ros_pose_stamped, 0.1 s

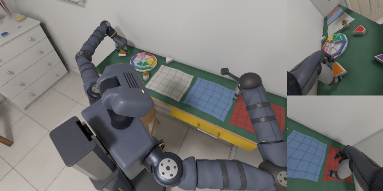R 576 -221 997, 0 0 -100, 100 0 0, 25, tips 15 19 125, 15 75 126, 7 44 74, -10 40 66, -21 39 60. L 464 592 875, 2 -3 -100, -47 88 -3, 28, tips 15 -16 124, 15 -74 125, 6 -45 63, -10 -41 56, -22 -41 51. Base. Camera -58 -277 1643, 37 47 -80, 74 -67 -5
right_pose: {position: {x: 0.5758, y: -0.2206, z: 0.9971}, orientation: {x: 0.706, y: 0.709, z: -0.003, w: 0.000}}
right_gripper: {position: 0.0253}
right_thumb: {thumb_x: 0.0148, thumb_y: 0.0189, thumb_z: 0.1246}
right_index: {index_x: 0.0151, index_y: 0.0748, index_z: 0.1258}
right_middle: {middle_x: 0.0066, middle_y: 0.0436, middle_z: 0.0737}
right_ring: {ring_x: -0.0098, ring_y: 0.0403, ring_z: 0.0659}
right_little: {little_x: -0.0214, little_y: 0.0393, little_z: 0.0596}
left_pose: {position: {x: 0.4644, y: 0.5915, z: 0.8748}, orientation: {x: -0.243, y: 0.970, z: -0.016, w: 0.008}}
left_gripper: {position: 0.0283}
left_thumb: {thumb_x: 0.0147, thumb_y: -0.0158, thumb_z: 0.1243}
left_index: {index_x: 0.0155, index_y: -0.0735, index_z: 0.1254}
left_middle: {middle_x: 0.0063, middle_y: -0.0448, middle_z: 0.0627}
left_ring: {ring_x: -0.0095, ring_y: -0.0414, ring_z: 0.0565}
left_little: {little_x: -0.0217, little_y: -0.0414, little_z: 0.0512}
base: {forward: 0.0000, left: 0.0000, turn_left: 0.000}

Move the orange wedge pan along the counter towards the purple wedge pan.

right_pose: {position: {x: 0.5758, y: -0.2209, z: 0.9971}, orientation: {x: 0.706, y: 0.709, z: -0.003, w: 0.000}}
right_gripper: {position: 0.0255}
right_thumb: {thumb_x: 0.0147, thumb_y: 0.0190, thumb_z: 0.1246}
right_index: {index_x: 0.0151, index_y: 0.0747, index_z: 0.1258}
right_middle: {middle_x: 0.0066, middle_y: 0.0436, middle_z: 0.0731}
right_ring: {ring_x: -0.0099, ring_y: 0.0404, ring_z: 0.0656}
right_little: {little_x: -0.0212, little_y: 0.0393, little_z: 0.0597}
left_pose: {position: {x: 0.4393, y: 0.5867, z: 0.8746}, orientation: {x: -0.188, y: 0.982, z: -0.016, w: 0.007}}
left_gripper: {position: 0.0128}
left_thumb: {thumb_x: 0.0167, thumb_y: -0.0299, thumb_z: 0.1223}
left_index: {index_x: 0.0161, index_y: -0.0608, index_z: 0.1234}
left_middle: {middle_x: 0.0063, middle_y: -0.0448, middle_z: 0.0626}
left_ring: {ring_x: -0.0106, ring_y: -0.0433, ring_z: 0.0555}
left_little: {little_x: -0.0212, little_y: -0.0407, little_z: 0.0513}
